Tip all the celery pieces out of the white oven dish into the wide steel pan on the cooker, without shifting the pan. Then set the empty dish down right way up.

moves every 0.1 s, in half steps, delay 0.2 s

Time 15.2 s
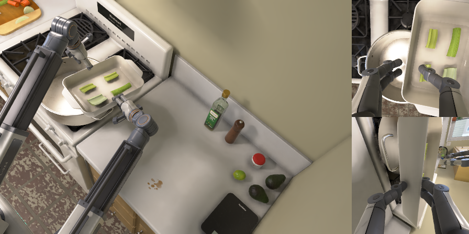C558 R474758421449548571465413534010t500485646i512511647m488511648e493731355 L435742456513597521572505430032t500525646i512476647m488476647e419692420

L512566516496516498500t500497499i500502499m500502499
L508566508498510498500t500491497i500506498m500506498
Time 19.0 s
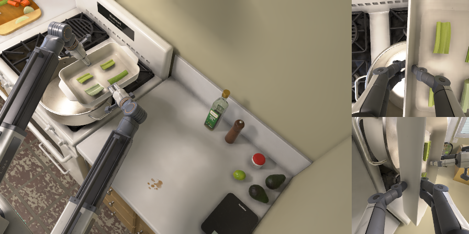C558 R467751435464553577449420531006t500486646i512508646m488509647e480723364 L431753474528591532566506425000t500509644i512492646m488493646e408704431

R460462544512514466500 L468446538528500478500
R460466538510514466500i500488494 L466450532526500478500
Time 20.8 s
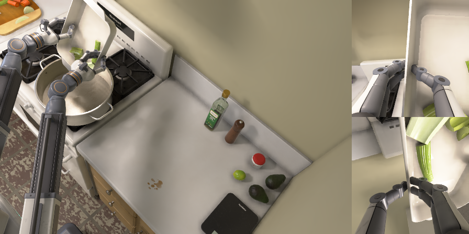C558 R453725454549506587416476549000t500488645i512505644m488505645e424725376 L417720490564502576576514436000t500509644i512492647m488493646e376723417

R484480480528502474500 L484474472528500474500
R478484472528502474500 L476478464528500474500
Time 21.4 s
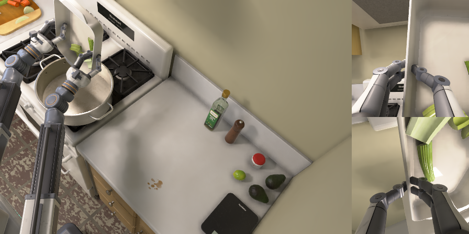C558 R447722448547469582412485545000t500489645i512505645m488506645e420741372 L409716481560464571579512440000t500509644i512492647m488493646e372739412

R468498460532504472500 L466498452530500472500
R472502466528502474500t500524486m500490496 L472500458528500476500
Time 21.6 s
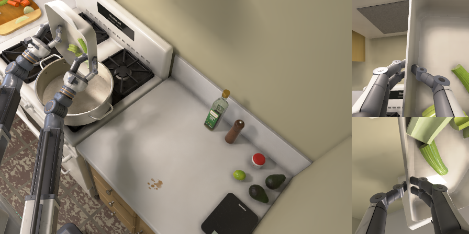C558 R444722444544456578411488544000t500489645i512505645m488506645e419748371 L405716477556452567580511441000t500509644i512492647m488493646e371745409

R476502472522502480500 L478500466522500482500
R486498482512500488500 L490496478514502488500
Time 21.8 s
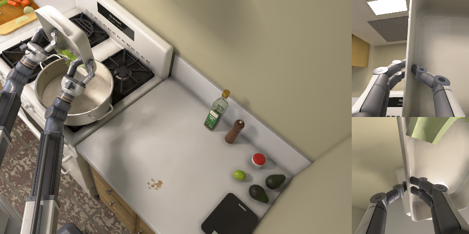C558 R441722441541445573411492544000t500489645i512505645m488506645e418754371 L402717473551441563581510443000t500509644i512492646m488493646e371751409

R494494490506500494500 L498492488
hold
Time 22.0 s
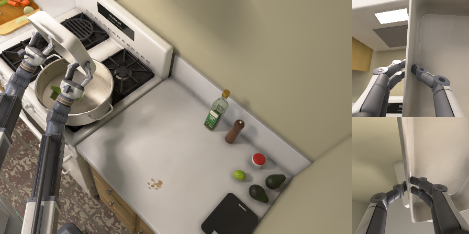C558 R439723439539440570410493544000t500489645i512506645m488506645e418757371 L400718471548436560582509443000t500509644i512492646m488493646e370754409

L504490492502500500500
hold
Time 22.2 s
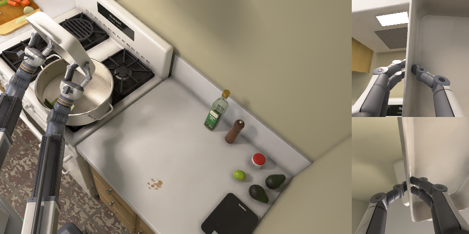C558 R439723439538440570410494543000t500490645i512506645m488506645e418757371 L400718471548435559582509443000t500509644i512492647m488493646e370755409

Lt500483491i500519490
R500494496500502500500 L506490496500502500500
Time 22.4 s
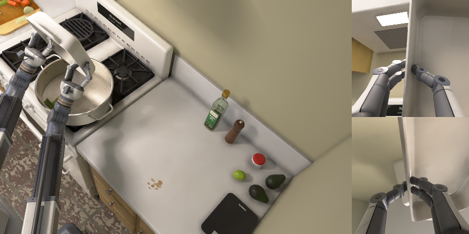C558 R439723439538440570410494543000t500490645i512506645m488506645e418757371 L400718471548435559582509443000t500509644i512492647m488493646e370755409

R506502504494500506500 L516498504494502506500
R516510512486500512500 L526506514486502514500
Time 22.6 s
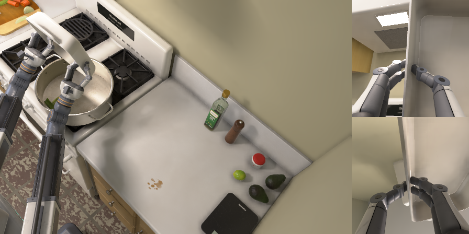C558 R439723439538440570410493544000t500490645i512506645m488506645e418757371 L400718471548436559582509443000t500509644i512492646m488493646e370755409

R532508516476500520500 L544506518478502522500
R546502510470500524500 L558498514472502526500
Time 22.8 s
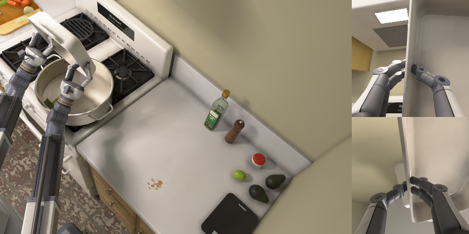C558 R441725441541445573410492544000t500490645i512506645m488506645e419756371 L402720473551441562581510442000t500509644i512492646m488493646e370753409

R560492490468500528500 L574490498470504528500
R570488470470502528500 L586486479468506528500
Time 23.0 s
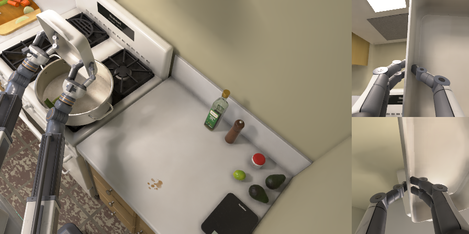C558 R446727443545457578411488545000t500490645i512506645m488506645e420751369 L407721476556453568580511441000t500509644i512492646m488493646e372749408

R578488448470504528500 L594488457470506528500
R580492430472504526500 L596490439472506528500
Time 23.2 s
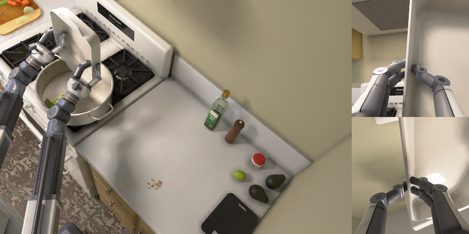C558 R453727441549471582413484546000t500490645i512506645m488506645e424744365 L415721475562467571578512438000t500509644i512492647m488493646e376742405

R579496414474504524500 L596494423476506526500
R577498404476504522500 L595498413478506522500
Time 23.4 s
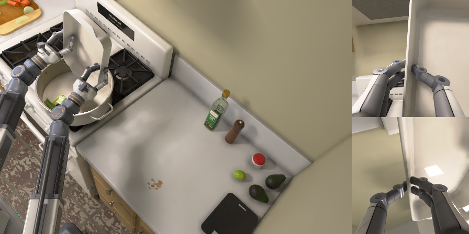C558 R461727435552485584415481549000t500490645i512506645m488506645e430737358 L425722470565481573576513436000t500509644i512492647m488493646e382735399

R575502400476504522500 L593502407478508522500
R575504400478504522500t500524485i500493497m500490496 L593504407478508522500
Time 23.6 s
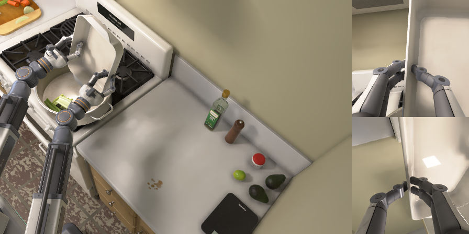C558 R469728425554497584418478552000t500490645i512506645m488506645e436732348 L434723462568492573573514434000t500509644i512492647m488493646e388730392

R575508400478504522500 L593506409480508522500
R577510402478506522500 L595510409480510522500
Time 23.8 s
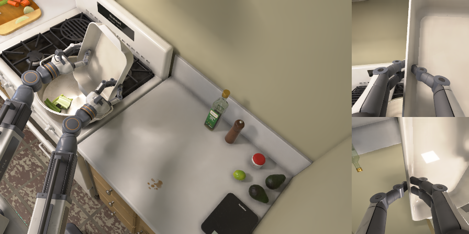C558 R477729415555508583420476555000t500490645i512506645m488506645e441728339 L443724453570504572571514431000t500509644i512492647m488493646e394726385

R579516406476506522500 L597518413478512522500
R579524412476504524500 L598526419476512524500i500520489m500514494
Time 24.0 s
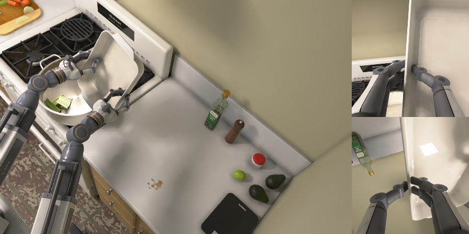C558 R485731406555519581423474558000t500490645i512506645m488506645e448724331 L453726445571515569567514428000t500509644i512492647m488493646e401723379

R576532422474504528500 L596534429472510526500
R572538430474504530500 L590538437472510528500
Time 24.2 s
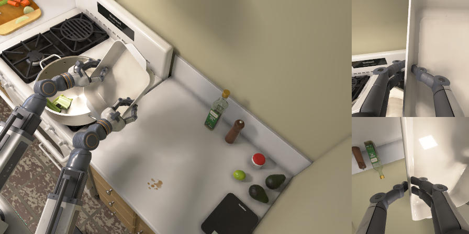C558 R494734397554530578426472562000t500490645i512506645m488506645e454721325 L462730437572527564563513424000t500508644i512492647m488493646e408720375

R566542442472504532500 L584542447472510530500
R564544448472504532500 L582546453470510530500
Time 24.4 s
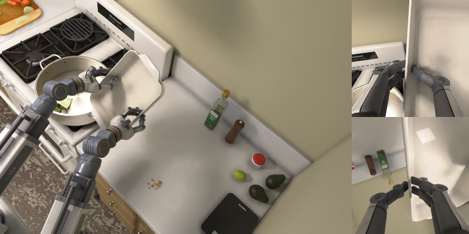C558 R501738390552543574430470565000t500490645i512506645m488506645e462718321 L472735431570541559560511421000t500508644i512492647m488493646e416717374

R560546458472502532500 L576550460470508530500
R556550464472502534500 L572554466470508530500
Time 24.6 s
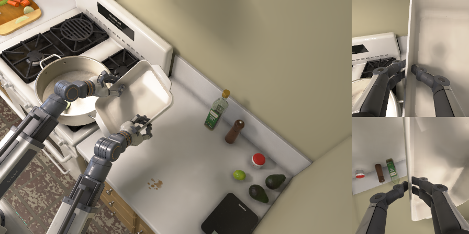C558 R508744384547556569435469569000t500490645i512506645m488506645e470716320 L480741427566554552556509418000t500508644i512492647m488493646e425715375

R552554470472502534500 L566560470470508532500
R548560472472502534500 L562566472470506532500
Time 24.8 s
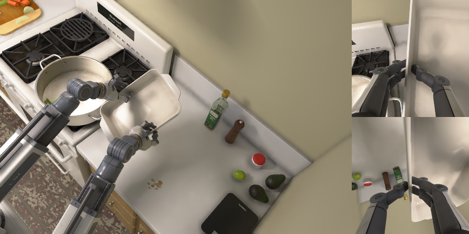C558 R514749381540567563439469573000t500490645i512506645m488506645e478715321 L487748424561566544553506416000t500508644i512492647m488492646e434714378

R544570474472500534500 L558574472472506530500
R542578474472500534500 L554580474472506530500
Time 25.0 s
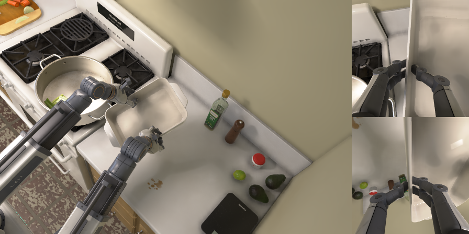C558 R519756378532577555443469576000t500490645i512506645m488506645e487715323 L493756422553577535551503414000t500508644i512492647m488492646e444715382

R538588476474500534500 L548592476470504530500
R534596480474500534500t500525485i500492497m500491497 L544600478472504530500
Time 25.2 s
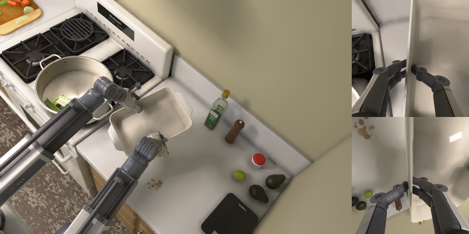C558 R524765375522585548447470579000t500490645i512506645m488506645e496718326 L498765420545586526549500413000t500508644i512492647m488492646e454718386

R526606482478500528500 L536608480476504526500
R518610486482500522500 L528608482482502520500
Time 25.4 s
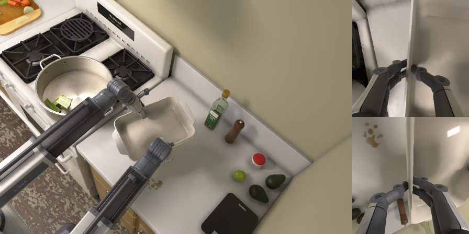C558 R528775373512591540450470582000t500490645i512507645m488506645e505723329 L502776418535592516549497413000t500508644i512492647m488492646e463724390

R506600490488500516500 L514598486488502512500
R500582494 L506580488494500506500
